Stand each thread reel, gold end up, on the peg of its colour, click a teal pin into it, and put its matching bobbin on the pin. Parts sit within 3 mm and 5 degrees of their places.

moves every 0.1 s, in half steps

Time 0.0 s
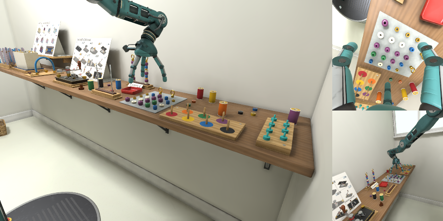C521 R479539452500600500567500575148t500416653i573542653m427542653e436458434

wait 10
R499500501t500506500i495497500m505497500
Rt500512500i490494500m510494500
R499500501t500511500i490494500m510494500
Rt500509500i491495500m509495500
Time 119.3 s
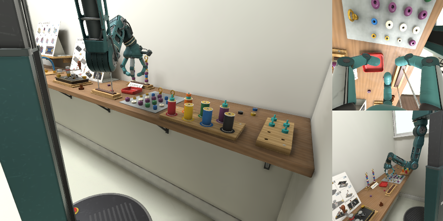C521 R457543480498600496419496441038t500473637i524514636m476514636e445516412

R410502558502470504500
R410506553500470504500
R409514551500472504500
R411522550500474504500
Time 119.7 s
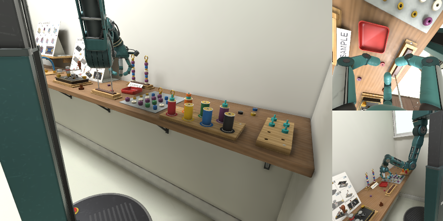C521 R440545490497600495432495427038t500473637i524514636m476514636e440514420

R420540546502478504500
R433554537502484504500
R457562522501490502500
R480562513501496502500
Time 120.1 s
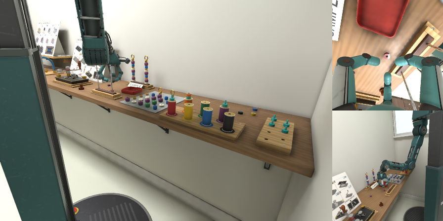C521 R425557498497600494442493419038t500473637i524514636m476514636e436512425

R494552505
R498536501501500502500
R502518499
R502506499
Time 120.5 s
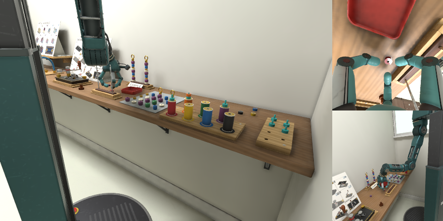C521 R425564498496600494442493419038t500473637i524514636m476514636e436512424

hold
hold
R501510497t500505500i496498500m504498500
R499520494
R499526494t500505500i496498500
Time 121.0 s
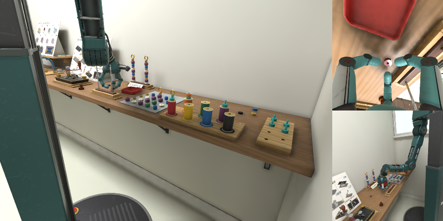C521 R425566498496600494442493419032t500476637i521512636m479512636e436512424

R498524496t500503500i496498500m504498500
R499518498t500503500i496498500m504498500
R500510500t500503500i496498500m504498500
Rt500503500i496498500m504498500
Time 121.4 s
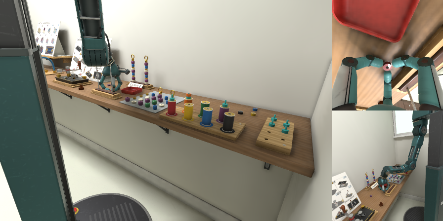C521 R425569497496600494442493419023t500480636i517510636m483510636e436512423

Rt500503500i496498500m504498500
Rt500503500i496498500m504498500
R500500500500498500500t500504500i496497500m504498500
R500486500t500500499i498499498m502499498
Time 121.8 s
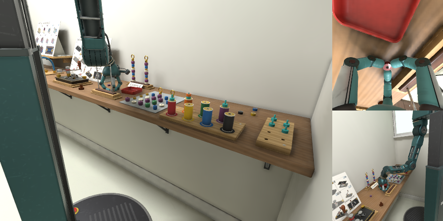C521 R425569497496600495443493418017t500483637i514508637m486508637e436512423

R502466499500498500500t500503497i494496495m506497495
R504444495502496499500t500506495i490494492m509495492
R510428493502494499500
R523416484m508495495
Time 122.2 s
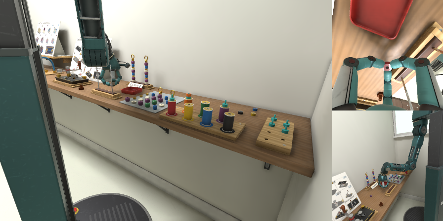C521 R426559497497600496445494417015t500483635i513508636m487508635e436513422

R536410474500496500500i491495494
R554422461499500498500
R571438450499506498500
R582460440499510498500
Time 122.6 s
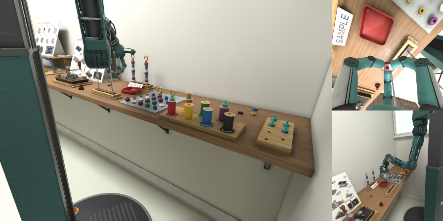C521 R437542489497600496445495417015t500483635i513508636m487508635e440514419

R588476434499514498500
R589490432499516498500
R588498430501518497500
R584500427501520497500
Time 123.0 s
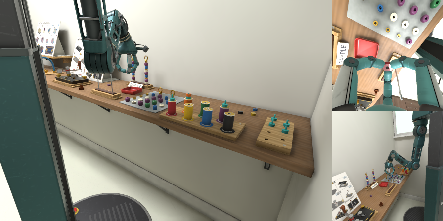C521 R455539475497600498436496424015t500483635i513508636m487508635e445517407

R583500426498522496500
R581500422498526496500
R579502421501528497500
R575502419501530497500
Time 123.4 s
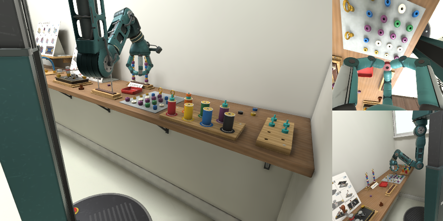C521 R472539458498600499423497437015t500483635i513508636m487508635e445518395

R574500417498532496500
R570500414498534496500
R570502412501534497500
R567502411501536497500
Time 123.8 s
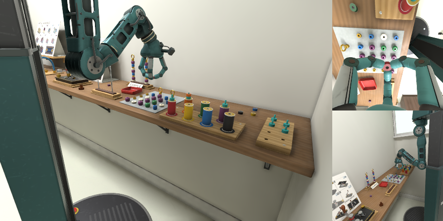C521 R486539442498600499411498454015t500483635i513508636m487508635e440517388

R566500410498538496500
R563500409498538496500
R560502411499536498500
R551508424499530498500
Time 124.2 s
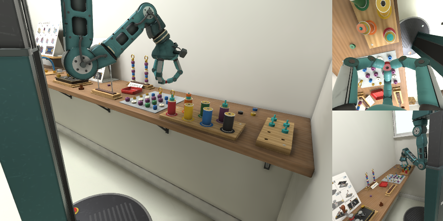C521 R499539423499600500402499480015t500483635i513508636m487508635e436517390

R540514439499524498500
R525520462499514498500
R511522486499506498500
R503518496
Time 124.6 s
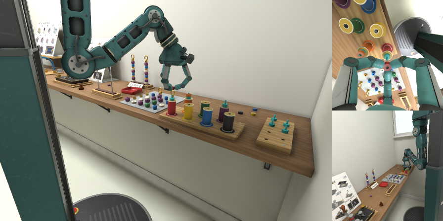C521 R506542412500600501400500494015t500483635i513508636m487508635e435517391

R502512499
hold
R501502502
hold
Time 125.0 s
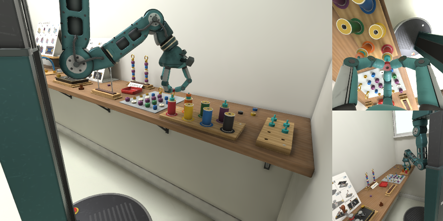C521 R506544412500600500400500494015t500483635i513508636m487508635e434517391

R500500500
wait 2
R500502500498500501500t500506496i492494493m507494495
R500508500497500504500i492494493m507494495
R501510502498500505500i492494493m507494495
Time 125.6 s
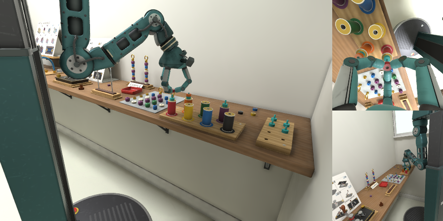C521 R506544412500600499400500494015t500483635i513508636m487508635e434517391

R500512500i492494493m507494495
R500512500498500501500i492494493m507494495
R500512500i492494494m507494495
R500512500i492494494m507494495
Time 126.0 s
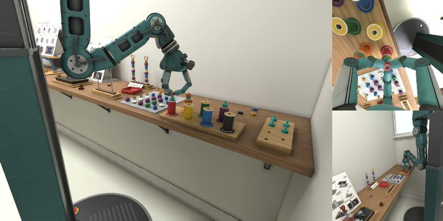C521 R506547412498600498400497494015t500483635i513508635m487508635e434517391

R500512500i492494494m507494496
R500512500i492494494m507494496
R500510500i492494494m507494495
R500508500i492493494m507494495
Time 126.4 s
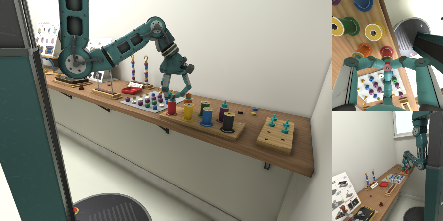C521 R506550412498600498400497494015t500483635i513508636m487508636e433517391

R500504500i492493494m507494495
Ri492493494m507494495
Ri492493494m507494495
Ri492493494m507494495
Rt500503498i496496497m504497498
R500500500t500499500i499500500m501500500
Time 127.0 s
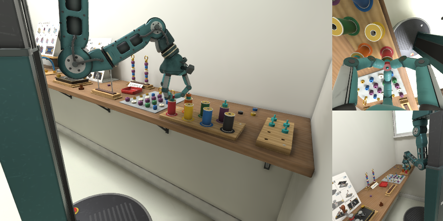C521 R506550412498600498400498494015t500483635i513508636m487508635e433517391

Ri501500500m499500500
R500500500t500498500i502501500m498501500
R500498500t500498500i502501500m498501500
Rt500497500i502501500m497501500
R500490500t500492500i508505500m492505500
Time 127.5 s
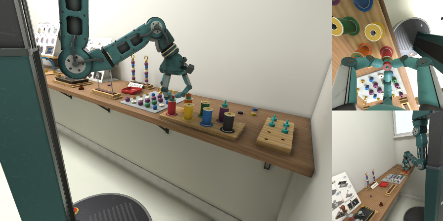C521 R506550412497600498400497494022t500479636i516509636m484509636e433517391

R498474501500498500500
R489468513500494500500t500495501m494504501
R474472533502490499500
R459482555502484499500
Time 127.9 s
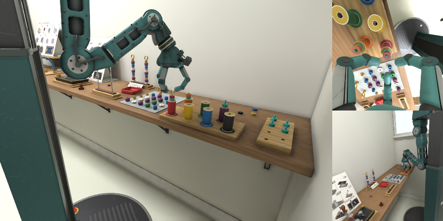C521 R504544415498600498400498490037t500473636i523513636m477513636e434517390

R444492570501480502500
R435500579501478502500
R434502581501476502500
R435500583501476502500
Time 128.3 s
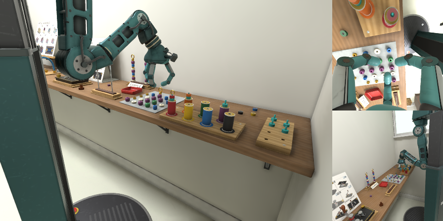C521 R489543433498600498404498472037t500473637i523513636m477513637e435517385

R434500586503478501500
R433502584503476501500
R433502584503476501500
R433500584501476502500
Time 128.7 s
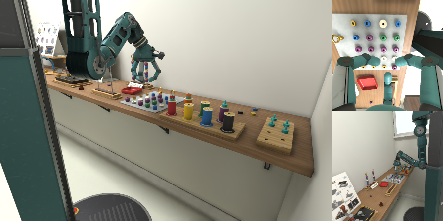C521 R475543451500600499410499456037t500473637i523513636m477513637e442517388

R433500584501476502500
R433500584501478502500
R433500584501478502500
R434500586501476502500
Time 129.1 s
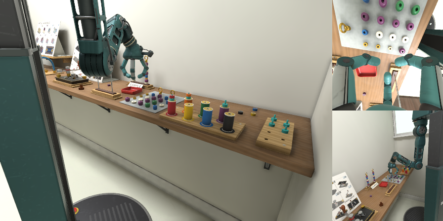C521 R461543469500600498419499441037t500473637i523513636m477513637e445517400

R434500586503476501500
R435500583503476501500
R434500581501476502500
R435500583501476502500
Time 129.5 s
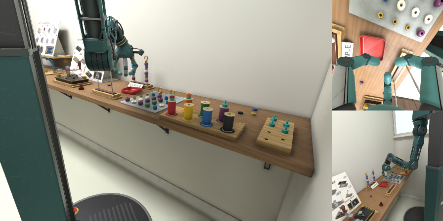C521 R446544487500600498431499428037t500473637i523513636m477513637e442515414

R433500584503476501500
R433500584503478501500
R432498582503478501500
R434500581503476501500
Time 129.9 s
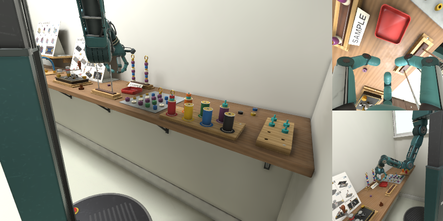C521 R432544505500600499444499417037t500473637i523513636m477513637e437510429

R434502581503476501500
R437508582503476501500
R437518582503476501500
R440532576500478500500
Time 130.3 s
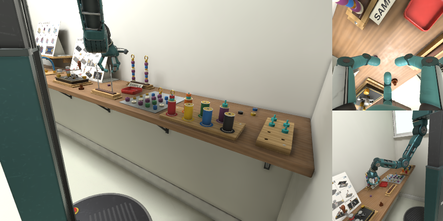C521 R418547522500600499460499409037t500473637i523513636m477513637e430502443

R448550565502478499500
R462560549503480501500
R479564529503484501500
R491558514503488501500
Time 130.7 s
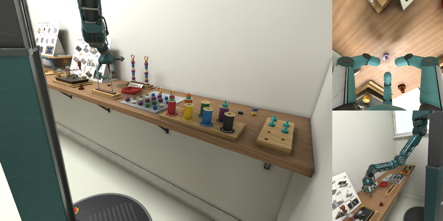C521 R411559531501600499472499404037t500473637i523513636m477513637e426493452

R497548504
R502530499
R502512499
hold
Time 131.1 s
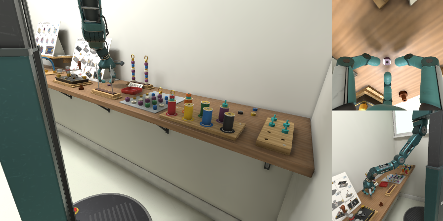C521 R411564531501600500474500404037t500473637i523513636m477513637e425492453

hold
R500510500501498502500t500504500i498499501m503499500
R500520500t500507500i496498501m504497500
R501524502
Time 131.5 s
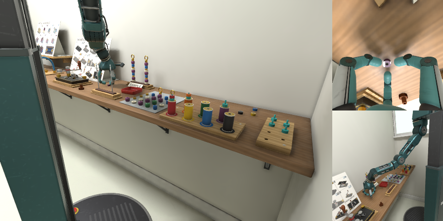C521 R411567531500600500475500403030t500478637i521512637m479512637e426491454

R499522503i495497500m504497500
R501516502t500503500i495497500m504497500
R500510500i495497500m504497500
Rt500503500i495497500m505497500
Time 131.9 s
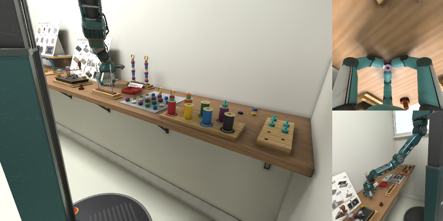C521 R411570532500600500474500403020t500481637i515509637m484509636e425489456

Rt500504500i495497500m504497500
Rt500504500i495497500m504497500
R500500500t500500499i498499498m502499498
R502486499500502500500t500503497i494497495m506496495
R502468499500504500500t500506495i490494492m510494492
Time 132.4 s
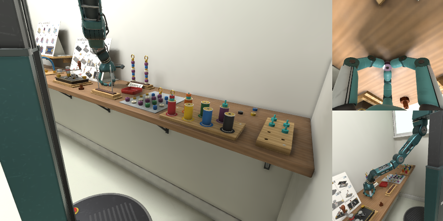C521 R411569532500600500474500403016t500483637i513508637m486508636e425490455

R503446496500510500500t500507495
R508430489500514500500
R517418480500518500500
R530414471498522501500t500505497
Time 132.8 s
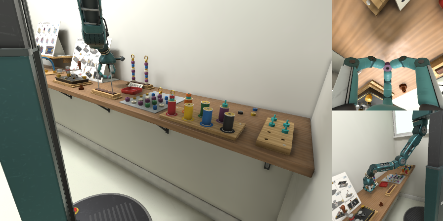C521 R412557531500600501467501406015t500484635i513508636m486508636e427495450

R548422457498522501500
R561438444497522499500
R570458435497524499500
R577472431499524498500
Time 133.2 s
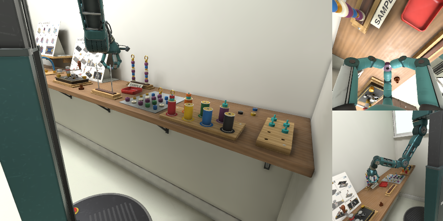C521 R424541519499600501450501414015t500484635i513508636m486508636e432502442

R580488427497524499500
R580496427497524499500
R580500427497524499500
R581502426497524499500
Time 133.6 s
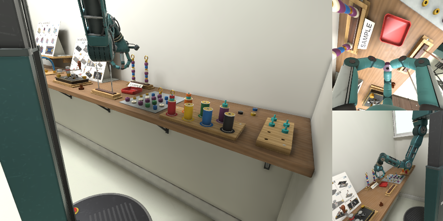C521 R441539504499600501435500424015t500484635i513508636m486508636e439510431

R580502425497522499500
R579502426499522498500
R580502427499524498500
R580502427497524499500
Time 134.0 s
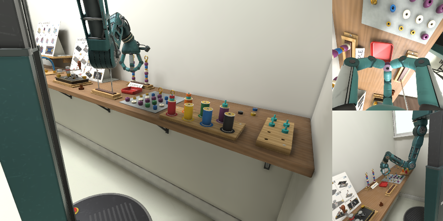C521 R458539488500600501423500436015t500484635i513508636m486508636e444514418

R580500427497524499500
R580500427499522498500
R577502427499522498500
R577502427499524498500
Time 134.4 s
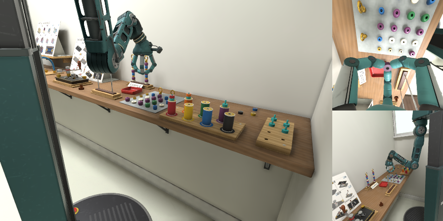C521 R473539474500600501415500448015t500484635i513508636m486508636e447517408

R578500428500524500500
R578500428499522498500
R578500428497522499500
R578500428497524499500
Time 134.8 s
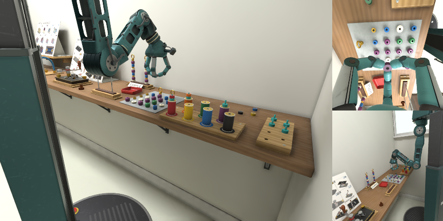C521 R491539456499600501406499465015t500484635i513508636m486508636e448517401

R580500427499524498500
R580500427499522498500
R580500427499522498500
R578500428499522498500
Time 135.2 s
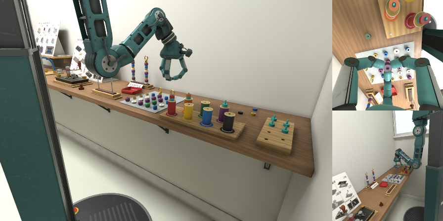C521 R508539441499600501402499482015t500484635i513508636m486508636e450517400

R578500428499524498500i490495493m510494493
R580500427499524498500
R580500427499524498500
R580500427497522499500
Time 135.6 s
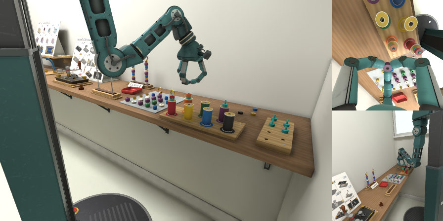C521 R523539427499600501400499497015t500484635i513508636m486508636e457517401

R580500429497522499500
R579500430499522498500
R577500431499524498500
R575500432499522498500
